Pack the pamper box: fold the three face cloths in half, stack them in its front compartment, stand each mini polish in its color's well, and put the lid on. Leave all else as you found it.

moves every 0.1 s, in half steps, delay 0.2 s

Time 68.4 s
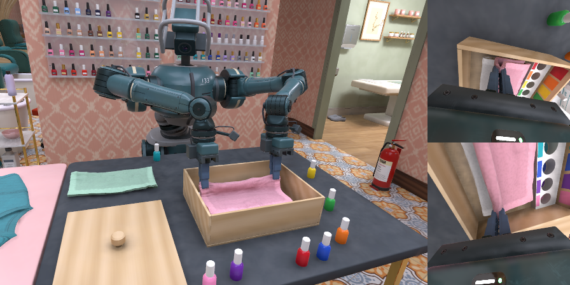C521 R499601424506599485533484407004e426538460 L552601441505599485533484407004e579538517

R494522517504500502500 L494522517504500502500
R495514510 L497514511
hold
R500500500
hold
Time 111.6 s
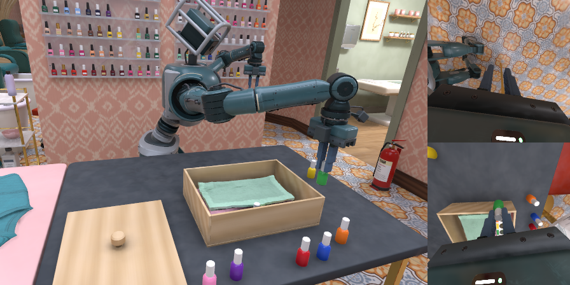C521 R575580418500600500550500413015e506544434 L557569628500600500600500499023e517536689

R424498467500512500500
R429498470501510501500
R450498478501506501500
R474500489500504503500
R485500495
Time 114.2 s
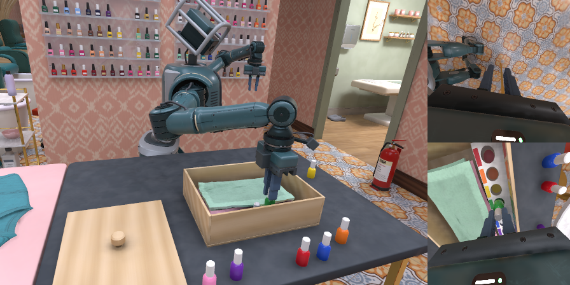C521 R540593403500600500533500406015e472556430 L557569628500600500600500499023e517536689

R499518499
R500516500
R500516500
R500518500
R500518500
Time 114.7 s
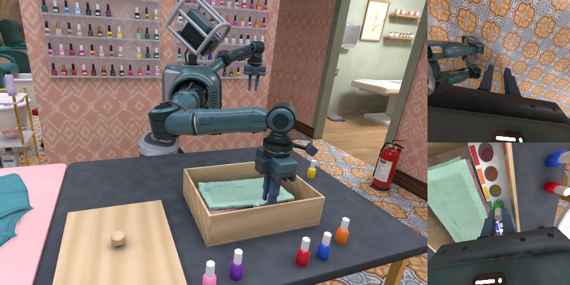C521 R540597403500600500533500406015e472556430 L557569628500600500600500499023e517536689

R500516500
R500516500
R500514500
R500508500
hold
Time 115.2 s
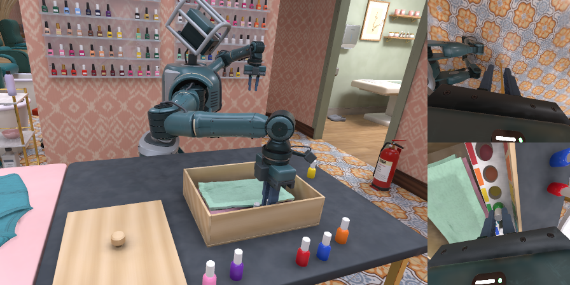C521 R540601403499600500533500406015e471556430 L557569628500600500600500499023e517536689

hold
R500500500500500500510
R500500500500500500507
hold
hold
hold
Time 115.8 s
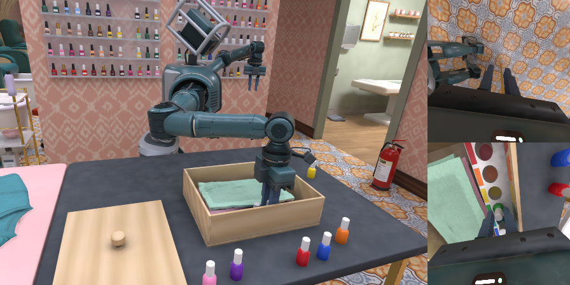C521 R540602403500600500533500406022e471556430 L557569628500600500600500499023e517536689

hold
R500492500
R500476500
R500458500
R500444500
R500448500
R500470500
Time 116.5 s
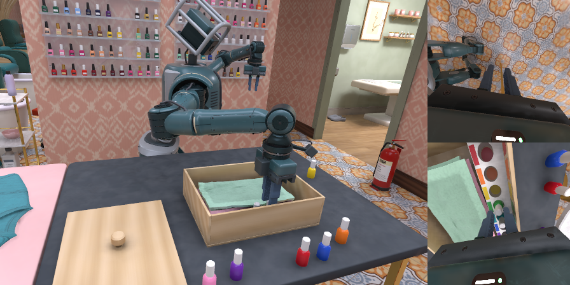C521 R540596403500600500533500406022e471556430 L557569628500600500600500499023e517536689

hold
hold
hold
R520484528500496500512
R538470554500492500500
R553470570500490500500
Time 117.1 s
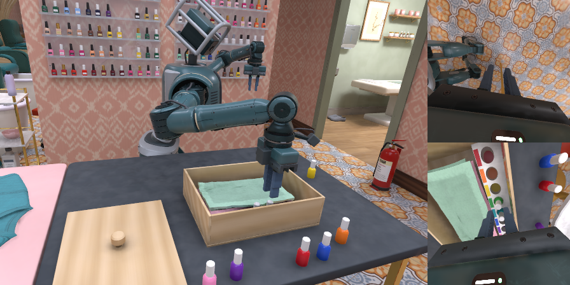C521 R540590403500600500533500406022e473556430 L557569628500600500600500499023e517536689

R555482575501490499500
R556494576501488499500
R556500579500488500500
R558504582500490500500
R560504581501490501500
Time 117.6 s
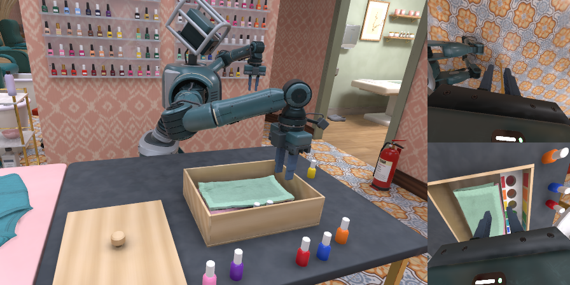C521 R552585420500600500541500409034e482555429 L557569628500600500600500499023e517536689

R559504579501490501500
R559502579500488500500e560494510
R557502581501488499500e562492514
R557502581501490499500e567492517
R559504579500490500500
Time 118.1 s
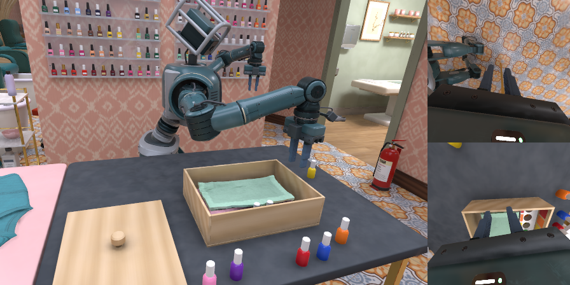C521 R567586441499600500550500413034e497555430 L557569628500600500600500499023e517536689

R559504579500490500500
R557510578500490500500
R555518575501490499500
R552532572501488499500
R544542563500490500500
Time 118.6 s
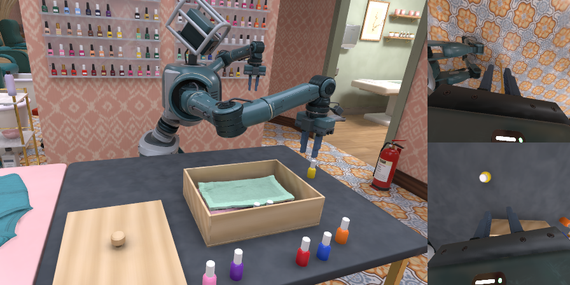C521 R582587462499600500558500419034e516554436 L557569628500600500600500499023e517536689

R527532538499494499500
hold
R501500501
hold
R501502501
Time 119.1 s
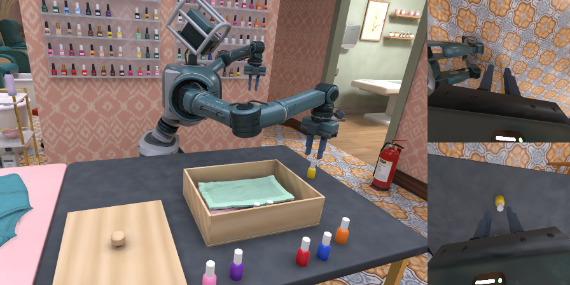C521 R591594474500600500563500423034e526556442 L557569628500600500600500499023e517536689

R507518505
R514534506
R511538506
R504530502
R499524499
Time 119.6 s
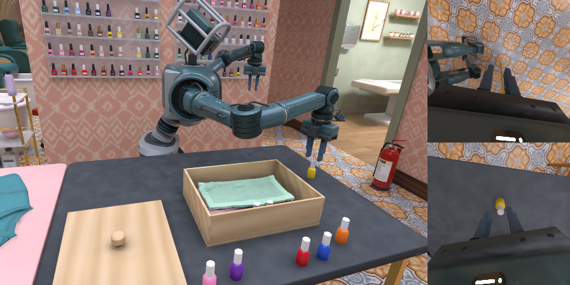C521 R593597475500600500563500423034e527557442 L557569628500600500600500499023e517536689

R499522499
R500514500
hold
hold
hold
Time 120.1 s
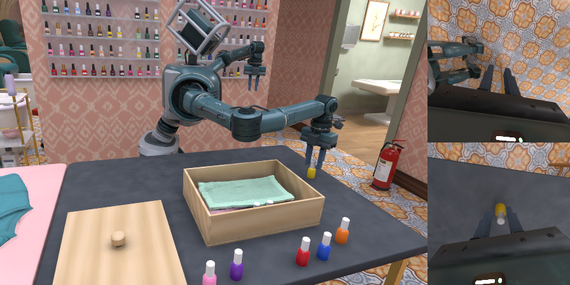C521 R593604475500600500563500423034e527559442 L557569628500600500600500499023e517536689

R500500500500500500496
hold
R500500500500500500496
R500500500500500500496
hold
R500500500500500500496
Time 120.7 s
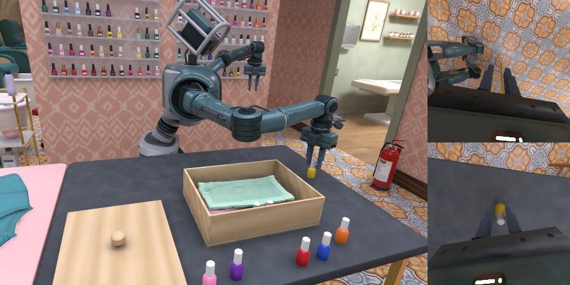C521 R593604475500600500563500423026e527559442 L557569628500600500600500499023e517536689

hold
R500500500500500500496
hold
R500500500500500500496
hold
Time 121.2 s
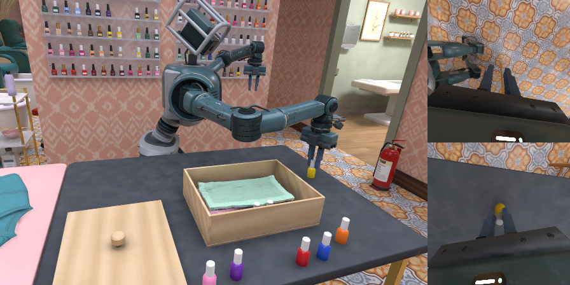C521 R593604475500600500563500423018e527559442 L557569628500600500600500499023e517536689

R500500500500500500496
hold
R500500500500500500496
hold
R500500500500500500505
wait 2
R499468499
R497436497
R497420494
R495426491501502501500
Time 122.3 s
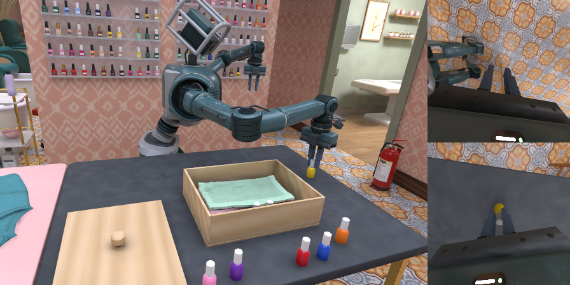C521 R593602475500600500563500423015e527559442 L557569628500600500600500499023e517536689

R490434483501504501500e496472498
R481444474500504500500e483474491
R471460456500506500500
R462476443500510500500
R455488430500512500500
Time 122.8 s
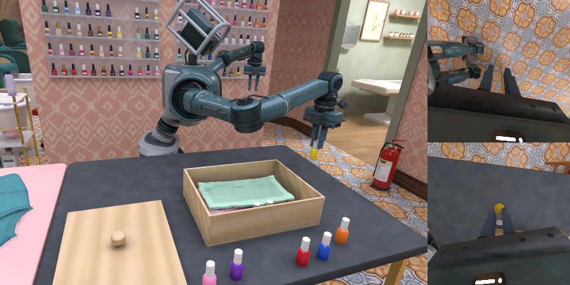C521 R591583471500600500562500421015e526552442 L557569629500600500600500499023e517536689

R450494424499510501500
R449498420499510501500
R450498421500512500500
R449498420500512500500
R447498421500510500500
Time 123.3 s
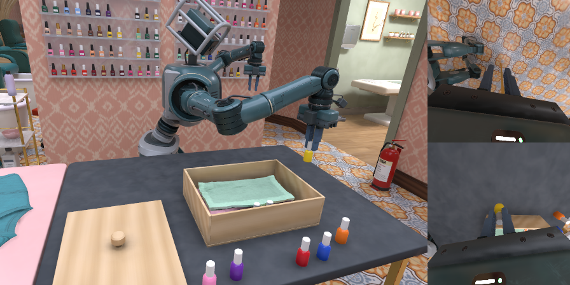C521 R579580454500600500555500416015e512552435 L557569628500600499600500499023e517536689

R447498421500512500500
R450496421500512500500
R449496420499512501500
R449498420499510501500
R448498423500510500500
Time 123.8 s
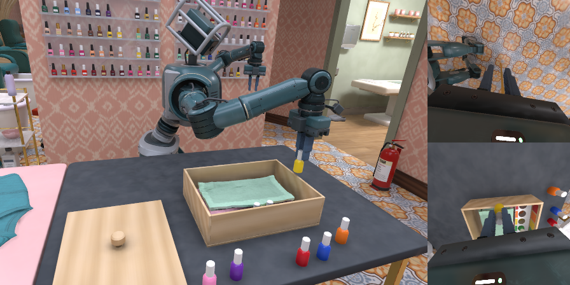C521 R566579433501600500545500411015e497554430 L557569628500600499600500499023e517536689

R448500423500512500500
R454508428499512501500
R460518439499510501500
R472534458500506500500
R481548474
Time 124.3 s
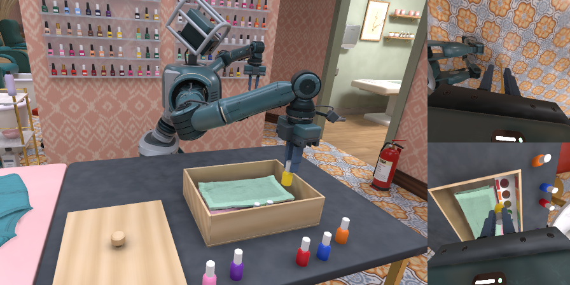C521 R553579413500600500536500407015e486555429 L557569628500600499600500499023e517536689

R491556487
R497554497
R500534500
hold
hold
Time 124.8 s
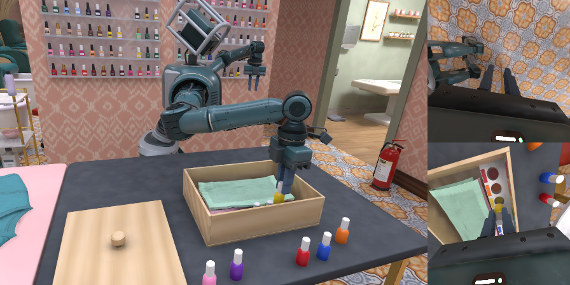C521 R548591406500600500533500406015e480556429 L557569628500600500600500499023e517536689

hold
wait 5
R507504502
R515508502
R513514502
R506516500
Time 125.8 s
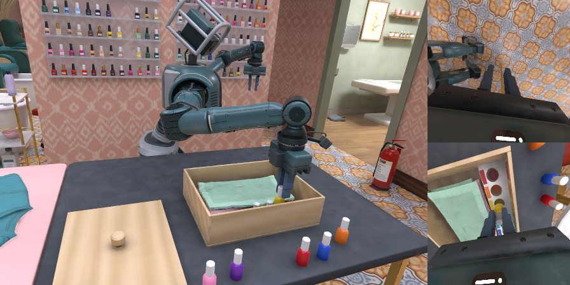C521 R549593406500600500533500406015e480556429 L557569628500600500600500499023e517536689

R500518500
R499518501
R500518500
R499518499
R499518499
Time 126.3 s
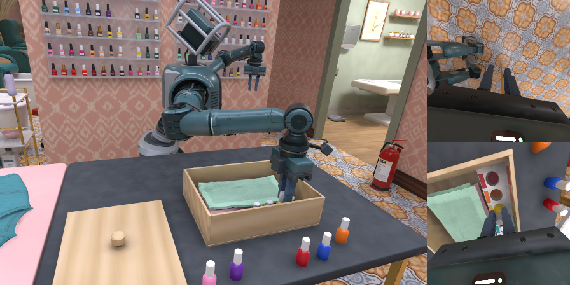C521 R551598407500600500533500406015e480556429 L557569628500600500600500499023e517536689

R500516500
R500512500
R500508500
hold
hold
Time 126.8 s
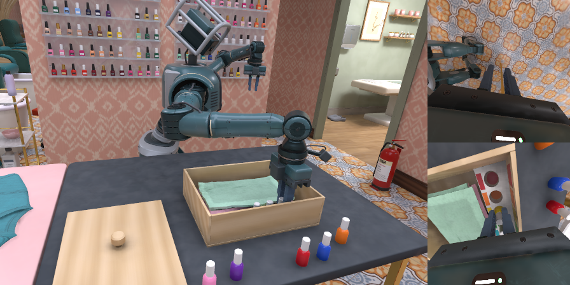C521 R550602406500600500533500406015e480556429 L557569628500600500600500499023e517536689

hold
R500500500500500500510
R500500500500500500507
hold
hold
hold
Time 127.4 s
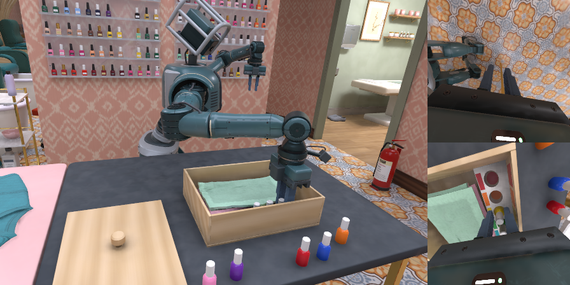C521 R550602407500600500533500406024e479556429 L557569628500600500600500499023e517536689

hold
R500490500
R500474500
R501454501
R501436501
R500442500
R500468500
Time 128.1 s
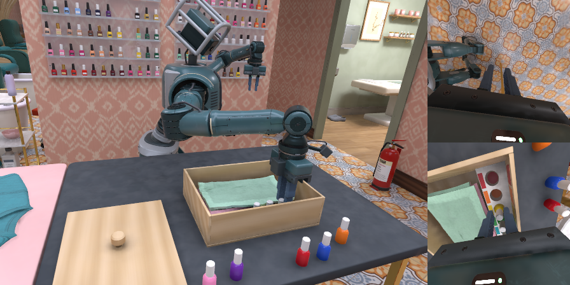C521 R550597407500600500533500406022e480556429 L557569628500600500600500499023e517536689

hold
hold
hold
R520490490500510494510
R541478479501520489500
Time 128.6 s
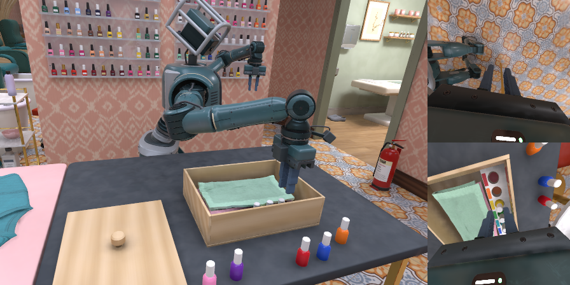C521 R550589407500600500533500406022e482556429 L557569628500600500600500499023e517536689

R554480476501524486500
R556488473501524486500
R559498470499524484500
R561502469499524484500e541494506
R561504469499524484500e542492508
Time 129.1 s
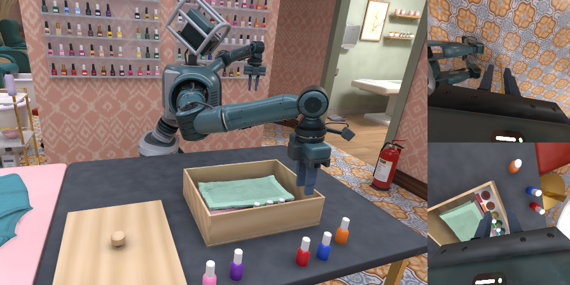C521 R562586401510599500516499401032e490555429 L557569628500600500600500499023e517536689

R561504469501524486500e542492510
R558510472501524486500
R552516474499522484500
R541526479501520486500
R529530484501518489500
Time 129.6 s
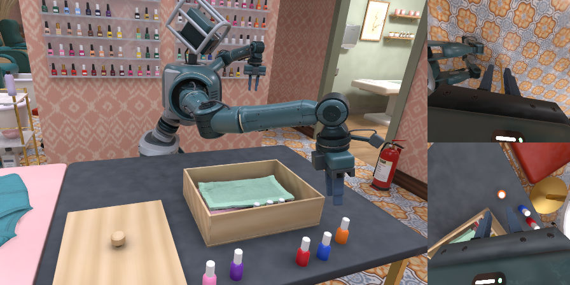C521 R577587393523597498494499400032e502554431 L557569629500600500600500499023e517535689

R520526490500512492500
R513516494500508494500
R506508497
R501502499499502499500
hold
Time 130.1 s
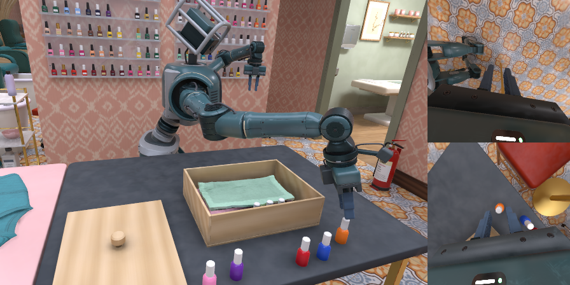C521 R584593390530595495482501402032e505555432 L557569628500600500600500499023e517535689

hold
hold
R504516502
R507530499
R506534500
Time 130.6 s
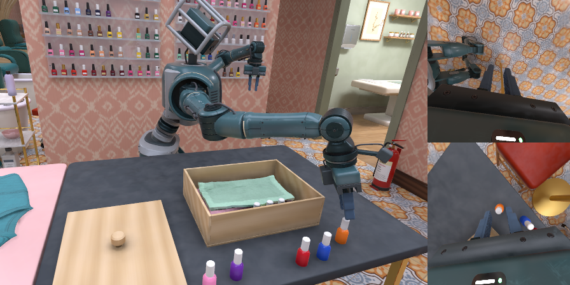C521 R584594390530595494482500402032e504555432 L557569628500600500600500499023e517535689

R503528500
R500524500
R499522499
R499514499
hold
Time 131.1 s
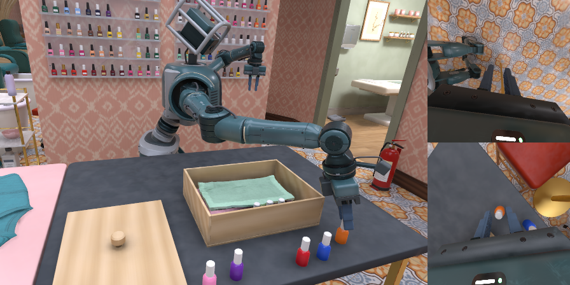C521 R585601390530595494482500402032e504557432 L557569628500600500600500499023e517535689

hold
R501500501500500500496
hold
R500500500500500500496
hold
R500500500500500500496
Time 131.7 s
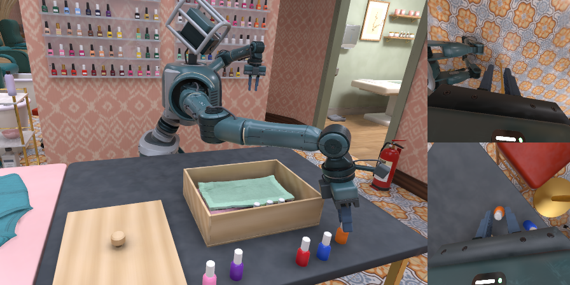C521 R585602390530595494482500402028e504558432 L557569628500600500600500499023e517535689

hold
R500500500500500500496
hold
R500500500500500500496
hold
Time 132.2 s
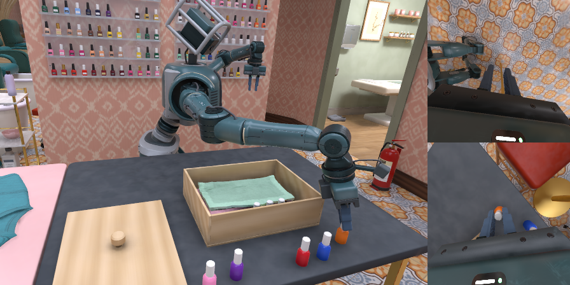C521 R585602390530595494482500402017e504558432 L557569628500600500600500499023e517535689

hold
R500500500500500500496
R500500500500500500496
R500500500500500500505
hold
R500494500
R499468501
R499438501
R499424501500498500500
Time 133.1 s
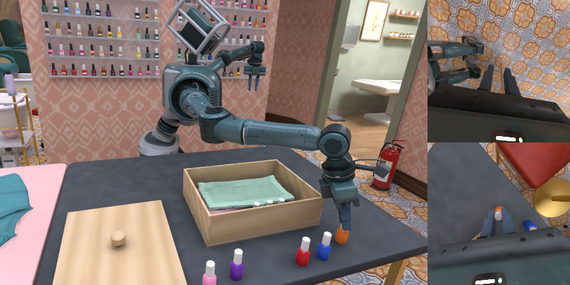C521 R585602390530595494482500402015e504558432 L557569628500600500600500499023e517535689

R497426503500494500500
R493438507500492500500
R485446511500492500500
R475462517500486500500
R466476525500478500500
